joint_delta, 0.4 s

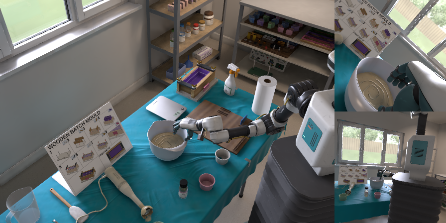R joints -6 25 105 -21 -60 57, 443 -444 179, 26 -23 -94, 71 -62 34, 52, tips 15 13 125, 21 80 125, 4 80 125, -12 81 122, -27 83 109. Torso joints 443. Base. Camera 808 707 1434, -18 -72 -67, -97 25 0

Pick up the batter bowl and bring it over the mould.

R587343418254406593500t500500500i500500500m500500500r500500500l500500500
